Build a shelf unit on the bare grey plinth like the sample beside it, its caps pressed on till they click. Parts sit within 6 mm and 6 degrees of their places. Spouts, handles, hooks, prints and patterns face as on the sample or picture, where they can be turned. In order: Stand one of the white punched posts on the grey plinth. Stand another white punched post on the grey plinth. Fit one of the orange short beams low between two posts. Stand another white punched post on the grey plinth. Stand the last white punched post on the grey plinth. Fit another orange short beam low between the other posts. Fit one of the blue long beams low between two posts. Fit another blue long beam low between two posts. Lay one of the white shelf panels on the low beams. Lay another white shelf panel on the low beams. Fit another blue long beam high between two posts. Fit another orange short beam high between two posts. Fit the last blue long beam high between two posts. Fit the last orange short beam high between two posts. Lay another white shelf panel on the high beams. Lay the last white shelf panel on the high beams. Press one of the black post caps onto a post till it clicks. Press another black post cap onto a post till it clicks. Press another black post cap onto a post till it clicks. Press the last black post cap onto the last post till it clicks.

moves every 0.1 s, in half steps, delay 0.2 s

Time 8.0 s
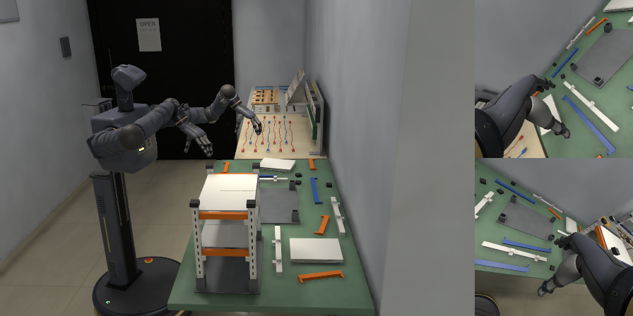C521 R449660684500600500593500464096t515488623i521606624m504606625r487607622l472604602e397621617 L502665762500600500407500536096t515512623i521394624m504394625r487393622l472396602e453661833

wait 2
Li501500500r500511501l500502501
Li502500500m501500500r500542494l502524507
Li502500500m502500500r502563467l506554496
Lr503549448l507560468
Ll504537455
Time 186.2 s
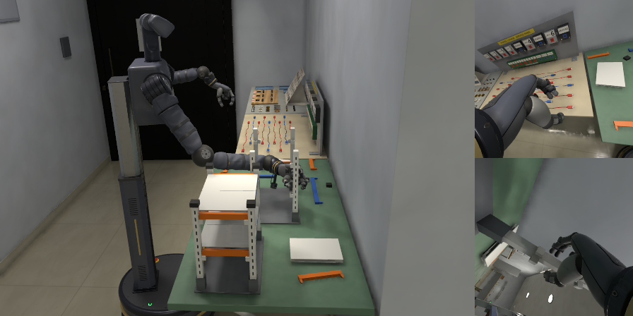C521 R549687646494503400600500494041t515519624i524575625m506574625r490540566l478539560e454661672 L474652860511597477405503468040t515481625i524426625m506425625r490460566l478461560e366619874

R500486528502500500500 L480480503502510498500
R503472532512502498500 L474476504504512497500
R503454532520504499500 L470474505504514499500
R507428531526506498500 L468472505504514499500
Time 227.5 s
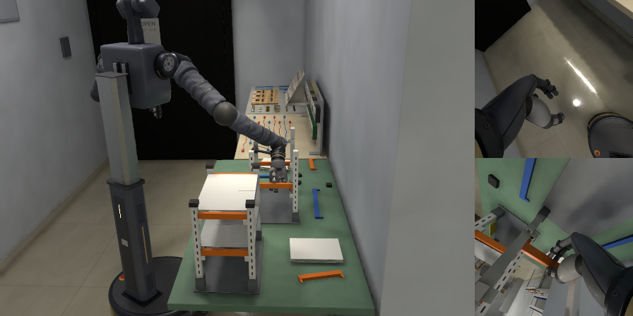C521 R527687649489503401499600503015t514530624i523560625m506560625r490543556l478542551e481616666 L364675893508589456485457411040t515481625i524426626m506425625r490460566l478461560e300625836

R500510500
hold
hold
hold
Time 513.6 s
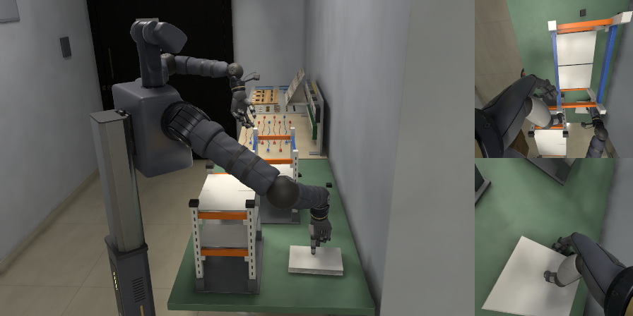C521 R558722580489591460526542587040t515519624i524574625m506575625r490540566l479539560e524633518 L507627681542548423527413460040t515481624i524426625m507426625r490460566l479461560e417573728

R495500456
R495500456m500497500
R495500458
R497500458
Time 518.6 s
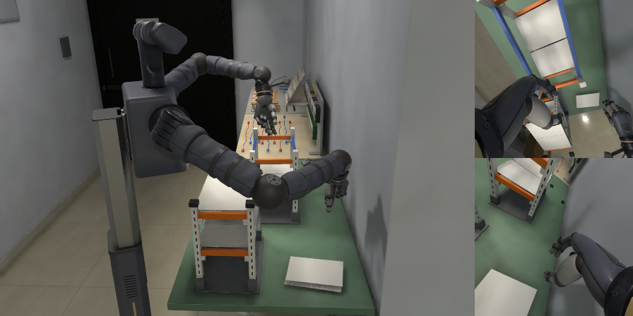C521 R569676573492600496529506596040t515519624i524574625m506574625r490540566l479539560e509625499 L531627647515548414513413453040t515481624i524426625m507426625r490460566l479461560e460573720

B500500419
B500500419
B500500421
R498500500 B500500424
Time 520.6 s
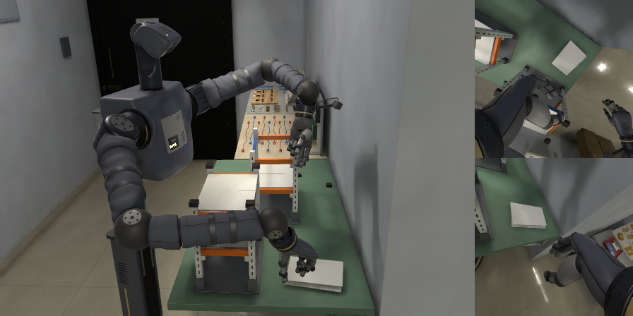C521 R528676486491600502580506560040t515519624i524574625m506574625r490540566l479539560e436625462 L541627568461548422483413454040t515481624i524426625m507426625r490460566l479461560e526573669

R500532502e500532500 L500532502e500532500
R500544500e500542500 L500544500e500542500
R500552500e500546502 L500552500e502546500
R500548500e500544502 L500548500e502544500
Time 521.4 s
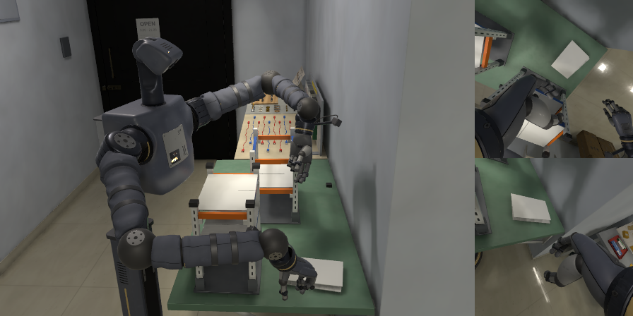C521 R528692486491600502580506560040t515519624i524574625m506574625r490540566l479539560e436641462 L541643568461548422483413454040t515481624i524426625m507426625r490460566l479461560e527588669

R500534500e500538498 L500532500e498538500
R500518500e500526498 L500518500e498526500
hold
hold
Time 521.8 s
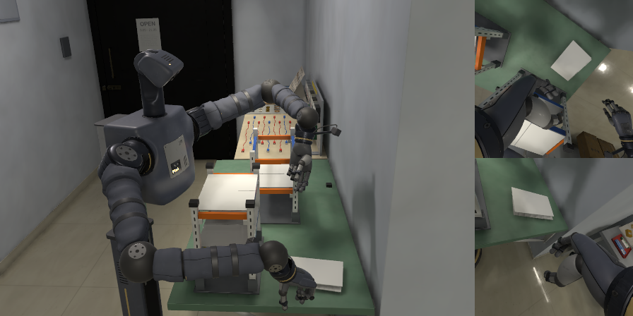C521 R528699486491600502580506560040t515519624i524574625m506574625r490540566l479539560e436648462 L541650568461548422483413454040t515481624i524426625m507426625r490460566l479461560e526596669

hold
hold
hold
R503502508502498498500 L500504500504500499500
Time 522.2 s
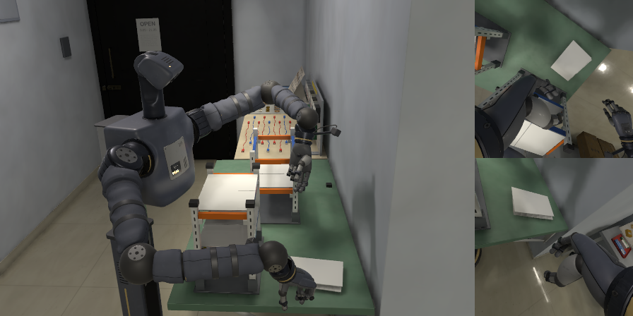C521 R528699486491600502580506560040t515519624i524574625m506574625r490540566l479539560e436648462 L541649568461548422483413455040t515481624i524426625m507426625r490460566l479461560e526596669

R507502517503496495500 L502508500510498496500
R516506534507496493500 L506522499515496494500
R527508552509496491500 L512542498521494493500
R535512569508494489500 L520568497527494492500
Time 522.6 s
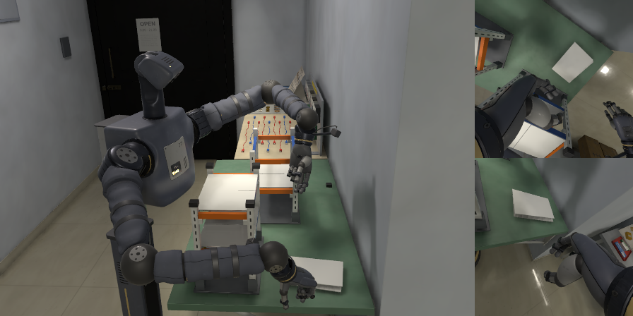C521 R529700490495600504579502562040t515519624i524574625m506574625r490540566l479539560e436650463 L541652568464554424481416449040t515481624i524426625m507426625r490460566l479461560e527595667

R541514580510492488500 L526588496531494489500
R543516588510492486500 L528596496532492487500e519502428
R543514588510492484500 L526594496534492484500e518504420
R541514589508492485500 L524592496534492484500e515510417
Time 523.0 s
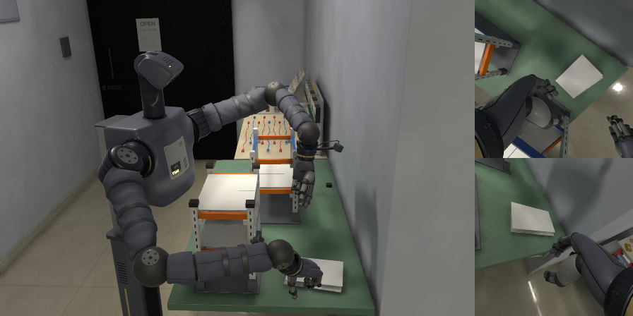C521 R538702507503599511575490566040t515519624i524574625m506574625r490540566l479539560e443656469 L547670568472572437479431431040t515481624i524426625m507426625r490460566l479461560e531595654

R541516589506494487500 L524594496534490484500
R543518588506494489500 L526598496534490482500
R540518585504494489500e540518544 L526598496534492482500
R533518570502496489500e532512537 L524590496530494483500e501560421
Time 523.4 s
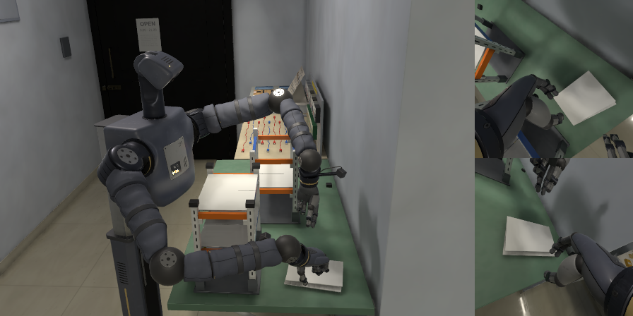C521 R548706526512598517570480569040t515519624i524574625m506574625r490540566l479539560e451662478 L553691568485589456477454415040t515481624i524426625m507426625r490460566l479461560e534600635

R524518551501496492500 L517580495526494486500e499572441
R511526529501498494500 L508564497518494489500e498568462
R504528512 L502548498511496492500e498548474
R500524502 L500530500e496530490
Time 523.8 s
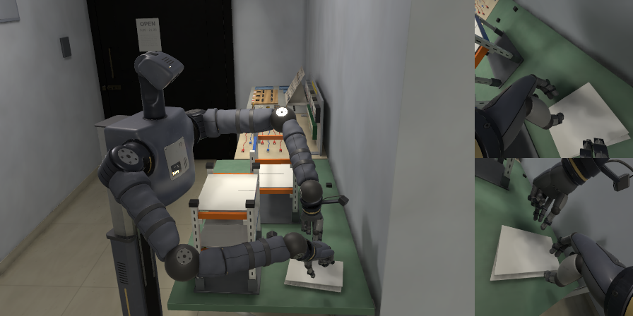C521 R554710538517597519566475570040t515519624i524574625m506574625r490540566l479539560e457665485 L557709568496596473477473406040t515481624i524426625m507426625r490460566l479461560e534614621

R498516502 L498520500e500524500
L500510500500500500500
R500502500500498500500
L500498500
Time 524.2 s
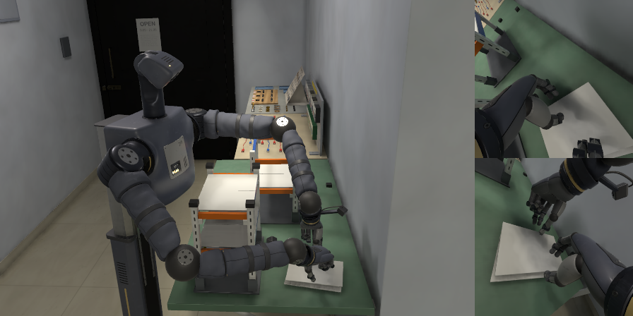C521 R554714539517597519566474570040t515519624i524574625m506574625r490540566l479539560e456666487 L557715568497597476477476406040t515481624i524426625m507426625r490460566l479461560e533620620

hold
hold
hold
R500506500500502500500 L500506500
R498516498 L500514498500502498500e500520500
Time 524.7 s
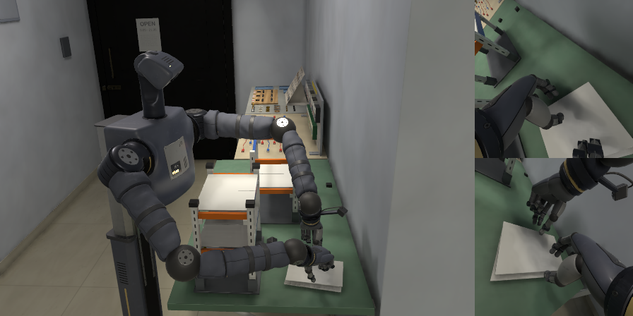C521 R554714539517597519566474571040t515519624i524574625m506574625r490540566l479539560e457666487 L557714568497597476477476406040t515481624i524426625m507426625r490460566l479461560e534619620

R498524500 L498522498e499530506
R500526500 L500526500e498530502
R500522502500500498500 L500522500
R500514502 L500514498
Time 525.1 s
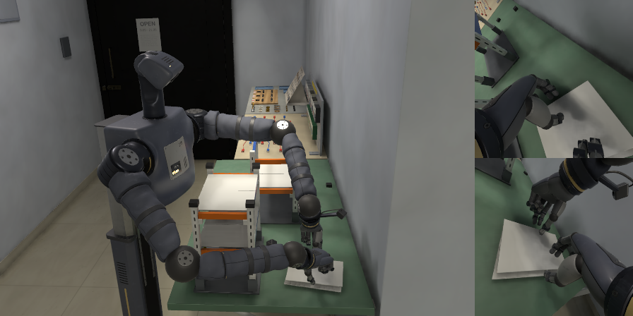C521 R554719538517597519566474570040t515519624i524574625m506574625r490540566l479539560e456668488 L557719568498597476476476406040t515481624i524426625m507426625r490460566l479461560e533624620

R501506504 L499504494
R502502510 L496502490e497512496
R502500512 L496500488e498520498
R502500512 L496502490e497516496
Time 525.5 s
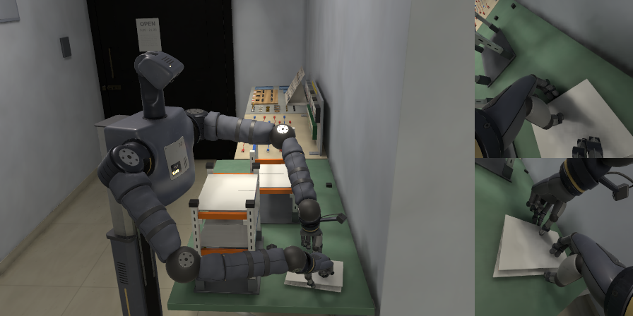C521 R554721539518596519566474570040t515519624i524574625m506574625r490540566l479539560e456669490 L557720567498597475476476406040t515481624i524426625m507426625r490460566l479461560e533627619

R501500508t501501500 L499500494e499508494
R501500506502500500500t502503500
R500498502508500499500 L500498498492500501500
R500496498516500497500t503505499 L500496500485500505500m499501500
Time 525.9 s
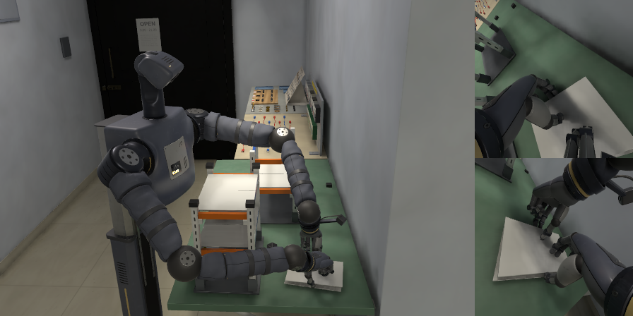C521 R554721541518596519566474570043t513516625i524574625m506574625r490540566l479539560e457669490 L557721565498597476476476406041t515481624i524425625m507425625r490460566l479461560e532629619

R497494496521500495500 L501494504477500506500
R497490496525500494500t504506499 L501490506475500506500
R498486498523500494500t504507500 L499484504477500506500m500503499
R500482498519502495500 L499482504481500505500i499503499
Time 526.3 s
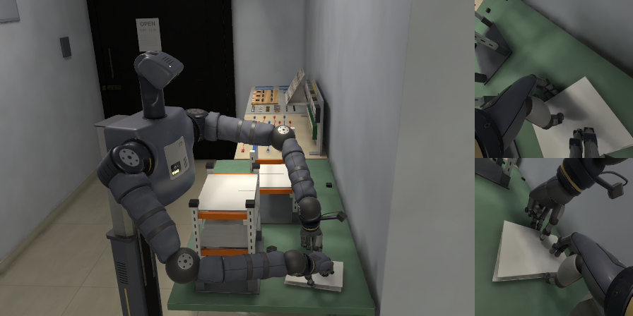C521 R554719540521592532565462566043t514517624i524574625m506574625r490540566l479539560e454672491 L557719566495592462477462410042t515481624i524424626m506424626r490460566l479461560e534628628

R500488500514500496500t503507500 L500488500488500502500
R500494502506500499500t503508499 L500494498i499504499m500504499
L499498496498500500500i500504500
Rt504508499
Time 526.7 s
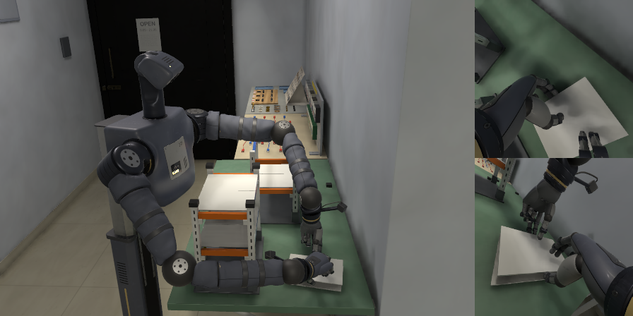C521 R554717540524588541564455562042t514517625i524574625m506574625r490540566l479539560e452674492 L557717566493589454478454414042t515481624i523424625m506424625r490460566l479461560e535627635

Lm500504499
Li500505500m500505500
hold
L497500496
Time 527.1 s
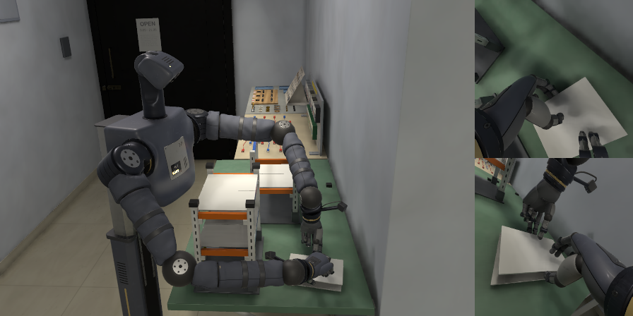C521 R554717540523588540565455562041t515518624i524574625m506574625r490540566l479539560e452674492 L557717566493588454479454414042t515481624i524424625m506424625r490460566l479461560e535627635

R501496504t504508499 L497498496m500505499
R499494504 L497496496
R499488506 L497490496i499505499
R499482506 L497484496m500505499
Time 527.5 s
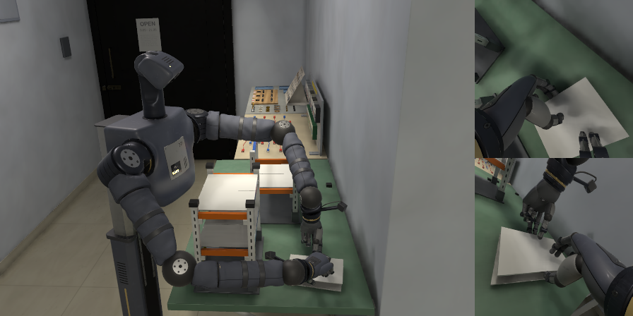C521 R554717539523589540565455562041t515519624i524574625m506574625r490540566l479539560e452674492 L557716566493588454479454414041t515481624i524425626m506425626r490460566l479461560e535627635

R501470504 L499472494
R500454502t504508499 L499454492
R498440502 L497442492e503464506
R499434504t504509500 L497434494i500504499e503460506
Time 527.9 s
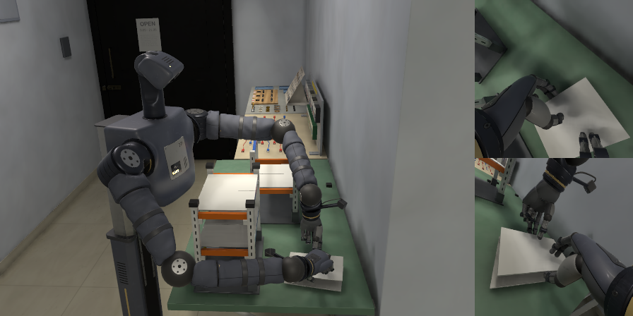C521 R554711539523589540565455562041t515519624i524574625m506574625r490540566l479539560e452672489 L557711566493589454479454414040t515481624i523426625m506426626r490460566l479461560e535624636

R499430504 L495430495500502500500m500504498e503460506
R499426504502502500500 L497428492
R496426503e503468471 L497428492498502502500
R497426505 L499426492498504502500
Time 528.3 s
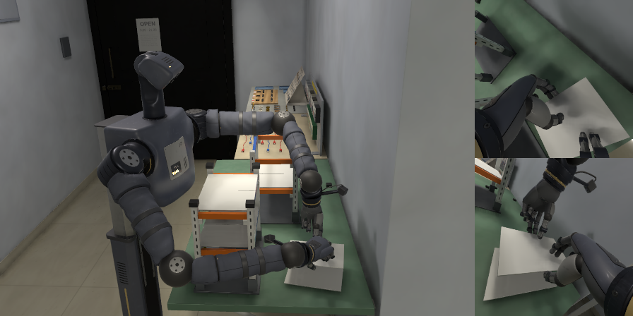C521 R554698539523588540565455561041t515519625i524574625m506574625r490540566l479539560e452667484 L557698566493589454478454414040t515481624i524426625m506426625r490460566l479461560e536615638

R499424504502502500500 L497426494
R497424505t505509498 L497424494500504500500i499504500m500504500
R494424503500504500500 L497426492500504500500
R494428501500506500500 L496432490498506500500e496464499
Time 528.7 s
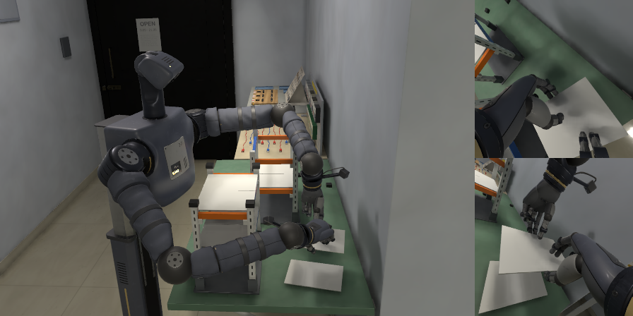C521 R553683538524588540566455560040t515519625i524574625m506574625r490540566l479539560e453660479 L557683565492588454477453415040t515481624i524426625m507426625r490460566l479461560e535608640

R492434499500506500500t503506499 L497436492500506500500e494464501
R489438498500506500500t498497500 L495438495500506500500i501498500m500498500e494468501
R488438498502506500500t496493501 L493438497500506500500i501497500m500497500e494470501
R488438498500506500500t496493501 L493438497500506500500
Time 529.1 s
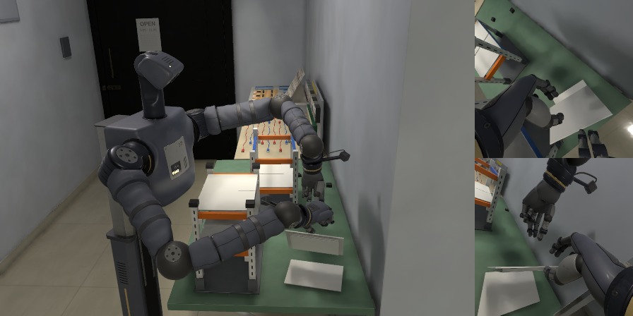C521 R552668539526588539568455558032t519527623i524574625m506574625r490540566l479539560e453654474 L556668564490588454473453416037t515481624i523429625m506429625r490460566l479461560e534601640

R488440498500504500500 L494440499500504500500i500498500m500498500
R488442498500504500500 L492444499500504500500
R490452500500504500500t500499500 L494452499500504500500
R492466501500504500500 L496466499500504502500
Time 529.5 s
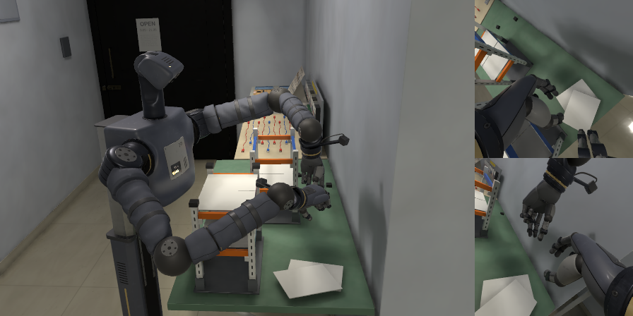C521 R549655538527588538570455555039t515520624i524574625m506574625r490540566l479539560e453649471 L555655563489588454470453417040t515481624i524426625m507426625r490460566l479461560e533595641

R496482501 L498480500
R498492500 L500494500500502500500
hold
hold
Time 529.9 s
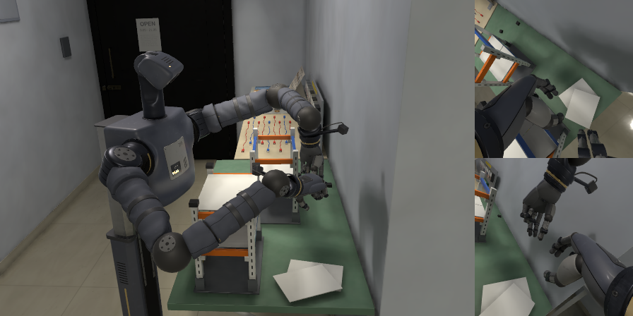C521 R548649538528588538571455553040t515520624i524574625m506574625r490540566l479539560e454646470 L554648563487588455468453418040t515481624i524426625m507426625r490460566l479461560e532593641

hold
R500508498500498500500
R497518496500494502500
R497536492500490502500e492510499
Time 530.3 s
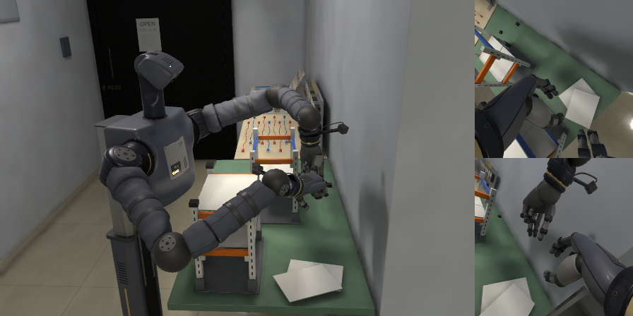C521 R548649538528588538571455554040t515520624i524574625m506574625r490540566l479539560e453647470 L554649563487588455468453418040t515481624i524426625m507426625r490460566l479461560e532593641

R494554489500488502500
R491576483501484504500
R489586482501482504500
R491580483500482502500
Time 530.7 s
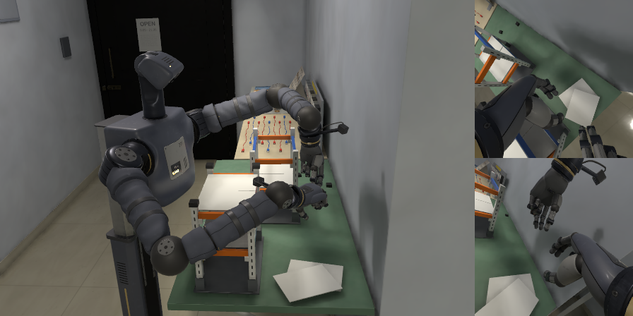C521 R546661536522589540567456560040t515520624i524574625m506574625r490540566l479539560e451651471 L554649563487588455468453418040t515481624i524426625m507426625r490460566l479461560e532593641

R494566487498486502500
R497544492498490502500
R497524496500492502500
R498508498
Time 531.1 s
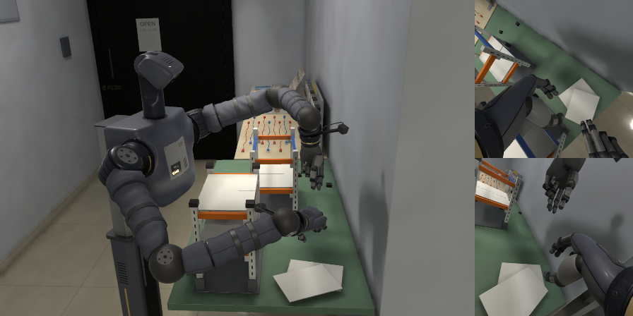C521 R545676533516589542560457567040t515520624i524574625m506574625r490540566l479539560e450657474 L554649563487588455468453418040t515481624i524426625m507426625r490460566l479461560e532593641

R498502498500498500500
hold
hold
R500498502 L500498500
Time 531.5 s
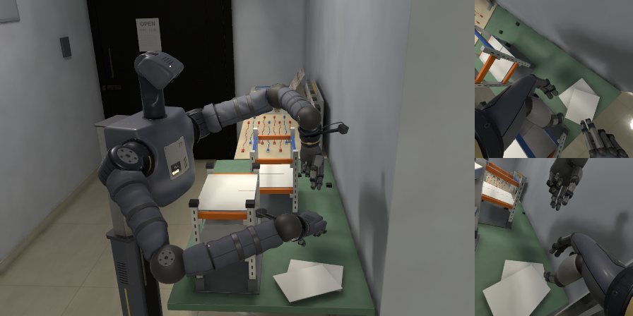C521 R544676532515589543559457568040t515520624i524574625m506574625r490540566l479539560e450658474 L554649563487588455468453418040t515481624i524426625m507426625r490460566l479461560e532593641

R500490502e502486498 L500490500e498486500
R500476500e500472498 L500476500e498470500
R500460498e500460498 L498460500e500460500
R498450500e502454498 L498450500e500456500
R498448500e502454498 L498448500e500454500
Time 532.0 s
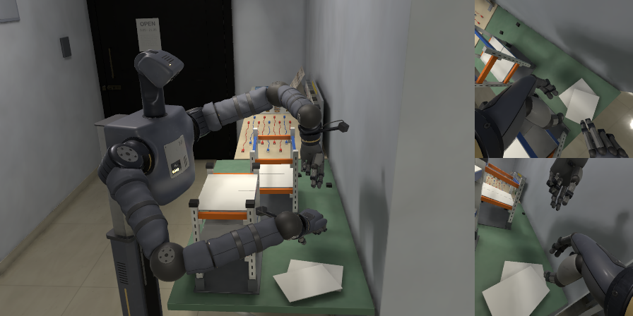C521 R545673532515589543559457568040t515520624i524574625m506574625r490540566l479539560e450653474 L554645563487588455468453418040t515481624i524426625m507426625r490460566l479461560e532588641

R500454500e500458500 L500452500e500456500
R500458500e500460500 L500458500e500458500
R500462500e500460500 L500462500e500460500
R500460500e500460500 L500462500e500460500
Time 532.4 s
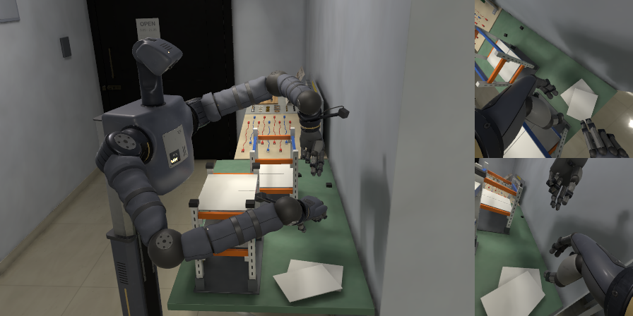C521 R544662532515589543559457568040t515520624i524574625m506574625r490540566l479539560e450643474 L554634563487588455468453418040t515481624i524426625m507426625r490460566l479461560e532578641

R500464500e500462502 L500466500e502462500
R500478502e498470502 L500478502e502470500
Re498486502
R500500500 L500500500
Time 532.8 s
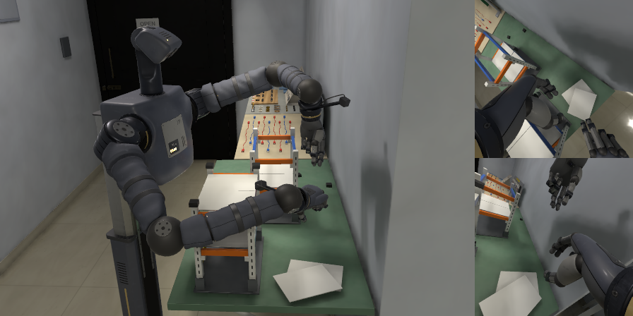C521 R544654532515589543559457568040t515520624i524574625m506574625r490540566l479539560e450635474 L554626563487588455468453418040t515481624i524426625m507426625r490460566l479461560e532570641

hold
hold
hold
B500500496
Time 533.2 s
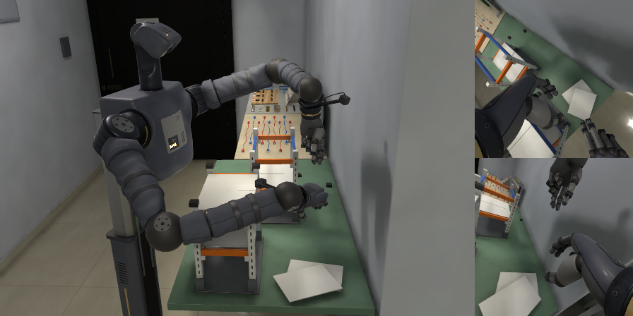C521 R545654533515589543559457568040t515520624i524574625m506574625r490540566l479539560e450635474 L554626563487588455468453418040t515481624i524426625m507426625r490460566l479461560e532570641

B500500482
B500500464
R497500494 L497498494 B500500451
B500500451
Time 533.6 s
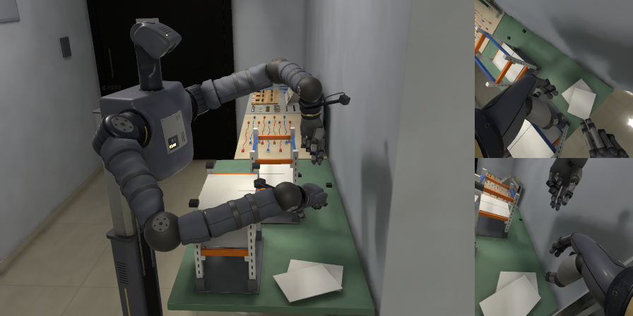C521 R543654529516589542562458566040t515520624i524574625m506574625r490540566l479539560e444635473 L553626559485588455465453419040t515481624i524426625m507425625r490460566l479461560e534570635

B500500461
B500500479
L504500510
R506498511498500500500
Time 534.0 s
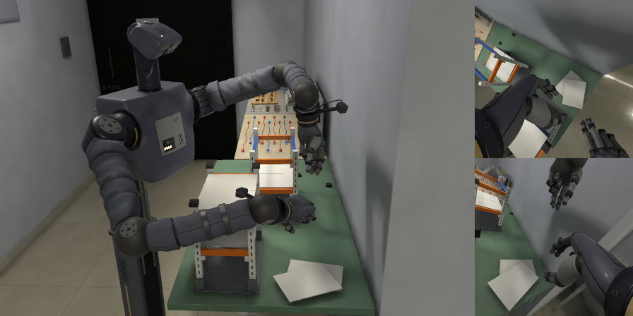C521 R532654511522589540570457557040t515520624i524574625m506574625r490540566l479539560e429635470 L546626540480588458455453424040t515481624i524426625m507426625r490460566l479461560e538570620

hold
hold
hold
R497500496
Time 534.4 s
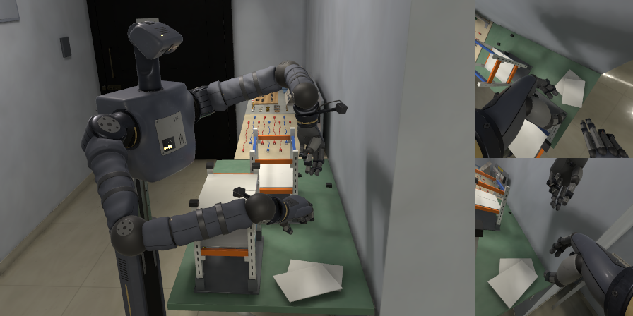C521 R533654513522589539570458558040t515520624i524574625m506574625r490540566l479539560e430635470 L547626542479588457455453424040t515481624i524426625m507425625r490460566l479461560e538570621

hold
L503500504
hold
hold
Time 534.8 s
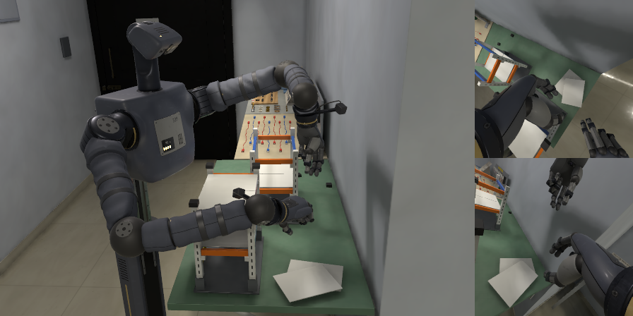C521 R533654512522589539570457558040t515520624i524574625m506574625r490540566l479539560e430635470 L547626541480588458455453424040t515481624i524426625m507425625r490460566l479461560e538570621

R498506500498500498500 L498502498500502500500
R495514505495500497500 L500506498502508498500
R492534513493500495500 L506528501501514496500
R489554520491498495500 L513556504501520494500
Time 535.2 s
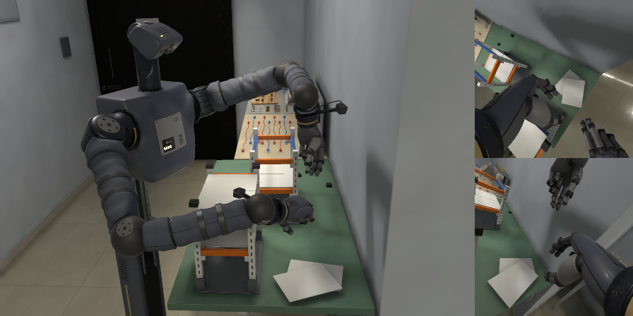C521 R533655512522590538569458558040t515520624i524574625m506574625r490540566l479539560e429635470 L547627541479588458454453425040t515481624i524426625m507426625r490460566l479461560e538570621

R484576527487498496500 L519582507503522493500
R483590531485498496500 L523598506503524493500
R479598534486496498500 L525606506503524493500e508542499
R480598538486496500500 L525606506505524493500
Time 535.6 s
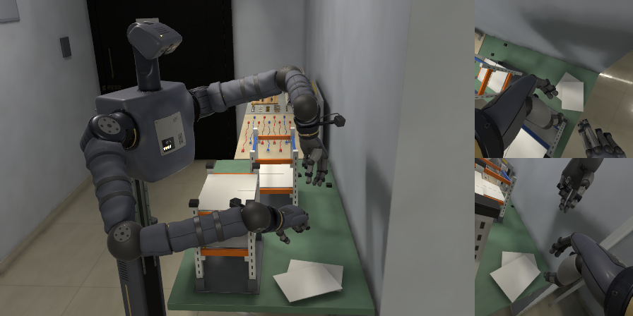C521 R530668517525592531567460562040t515520624i524574625m506574625r490540566l479539560e426641473 L550640542477590463441457432040t515481624i524426625m507425625r490460566l479461560e540578621

R480598540486494504500e497524521 L523604504505526491500
R484596541489494506500e506524525 L523606504505526491500
R491596542491496508500e511528533 L523606506505526493500
R493596544493496507500e516530538 L525606506507526493500
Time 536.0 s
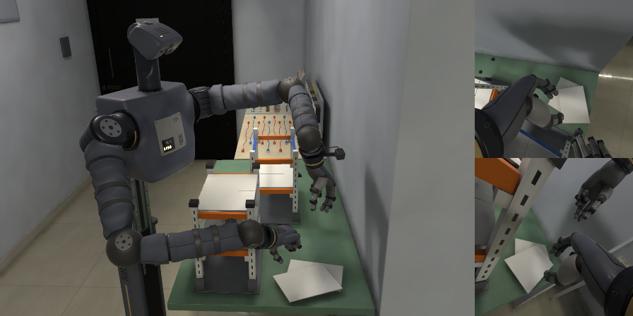C521 R526690524522595523566468568040t515520624i524574625m506574625r490540566l479539560e425648478 L555663543475592471427462443040t515481624i524426625m507426625r490460566l479461560e541588619

R496582539495496505500e516526536 L523606504507524491500
R499564533 L521608503505522491500
R500542522 L519606503507522493500
R500524512500500500500 L519602505507522493500e487558470
